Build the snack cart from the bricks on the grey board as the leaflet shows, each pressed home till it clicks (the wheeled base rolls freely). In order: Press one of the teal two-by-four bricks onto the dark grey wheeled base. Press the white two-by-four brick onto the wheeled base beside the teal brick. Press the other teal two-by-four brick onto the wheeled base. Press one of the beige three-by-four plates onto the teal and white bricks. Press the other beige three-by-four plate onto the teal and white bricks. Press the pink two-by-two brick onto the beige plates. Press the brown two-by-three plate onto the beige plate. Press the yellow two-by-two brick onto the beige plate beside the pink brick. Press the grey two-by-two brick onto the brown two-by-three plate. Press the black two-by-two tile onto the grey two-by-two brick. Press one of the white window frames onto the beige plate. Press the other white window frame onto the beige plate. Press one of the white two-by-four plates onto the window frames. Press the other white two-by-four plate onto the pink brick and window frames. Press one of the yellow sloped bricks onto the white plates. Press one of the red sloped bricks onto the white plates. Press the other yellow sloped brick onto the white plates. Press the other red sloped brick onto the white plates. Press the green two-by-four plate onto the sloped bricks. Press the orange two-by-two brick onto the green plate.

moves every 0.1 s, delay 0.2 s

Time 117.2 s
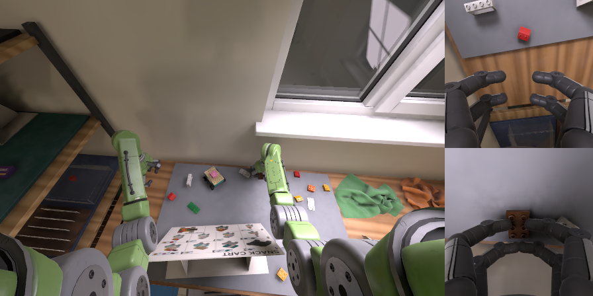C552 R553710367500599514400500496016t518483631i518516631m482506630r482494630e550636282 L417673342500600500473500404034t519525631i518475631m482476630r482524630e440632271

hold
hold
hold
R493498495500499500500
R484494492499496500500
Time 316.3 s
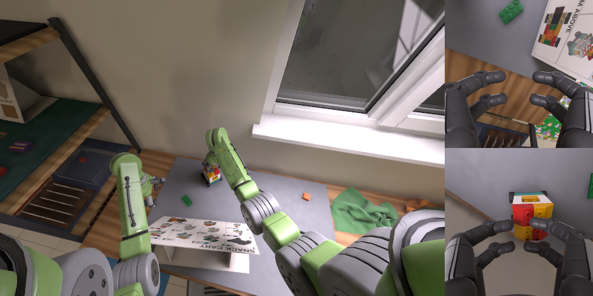C552 R490685364494599512414500450020t518486631i518522636m482514631r482486631e528626288 L423676320500600500515500401034t519525630i518475631m482475630r482524630e447630248

R499491498m500505500 L485500491500495500500
R490491492 L470500483500488500500
R478492484500499500500 L457499476500482500500
R466493474500496500500 L454499474500481500500
R457494468500494500500 L459499476500483501500
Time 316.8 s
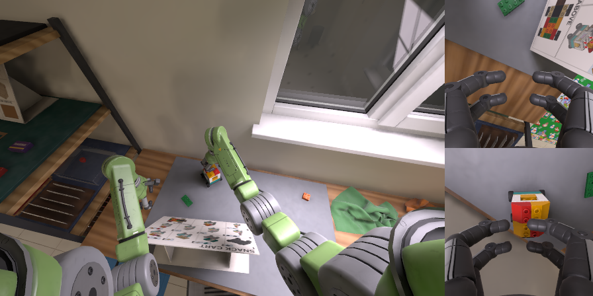C552 R488682363494599512414500450022t518481631i518519631m482519631r482481631e527626287 L416676316500600500523500403034t519525630i518475631m482475630r482524630e447630247

R455498467500493500500 L471499483500488501500
R457504468500493501500 L482499490500494501500
R462519471500492501500 L492499495500498501500
R467534475500491501500 L499499498
R471545478500492501500
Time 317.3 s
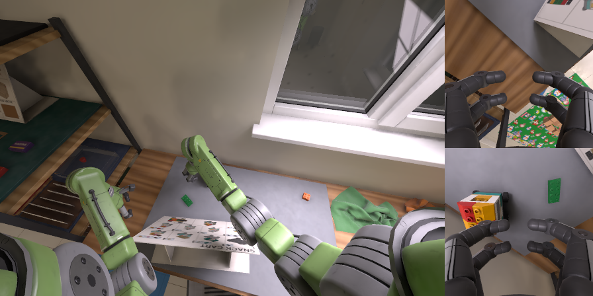C552 R468681348493599512419501441023t518481631i518520631m482519631r482480631e521627281 L398676306501600500547500412034t519525630i518475631m482475630r482524630e445630247

R475548481500493501500
R481544485500495501500
R486537488500497501500
R491526492
R496515495
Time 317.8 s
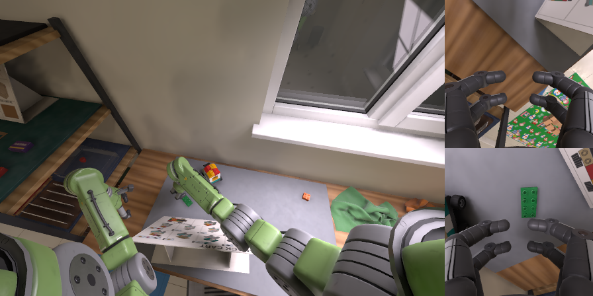C552 R452703337491599510427501431023t518481631i518520631m482519631r482480631e514629279 L398676306500600500547500412034t519525630i518475631m482475630r482524630e445630247

R499506498
hold
hold
hold
hold
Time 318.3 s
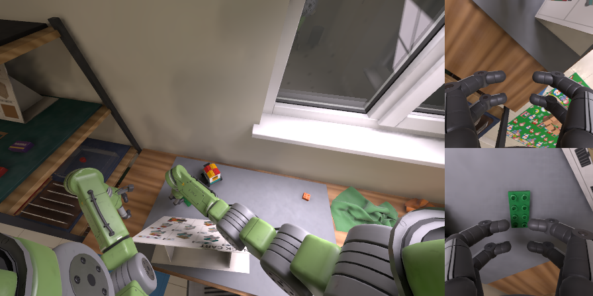C552 R449711335491599510428500430023t518481631i518520631m482519631r482480631e511629279 L398676306500600500547500412034t519525630i518475631m482475630r482524630e445630247

hold
L502499499
hold
L502499499
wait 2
R501506497
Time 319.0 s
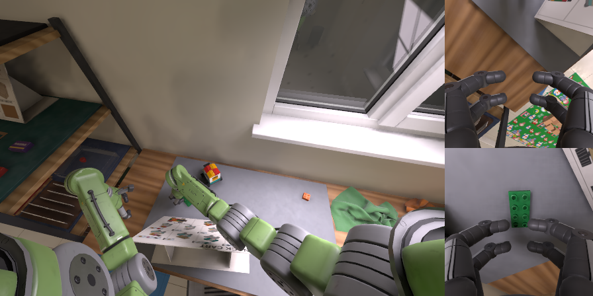C552 R449711335490599510428500430023t518481631i518520631m482519631r482480631e511629279 L398676306500600500547500412034t519525630i518475631m482475630r482524630e445630247

R502512495
R502513495
R501510497
R501507499
R502505499
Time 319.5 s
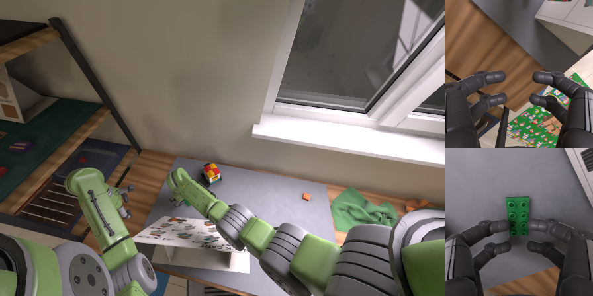C552 R450715334491599510428500430023t518481631i518520631m482519631r482480631e511629279 L398676306500600500547500412034t519525630i518475631m482475630r482524630e445630247

hold
hold
Rt500503501m500497500r500503500
Rt500506501m500495500r500505500
Rr500505500
Rt500499500m500495500r500505500
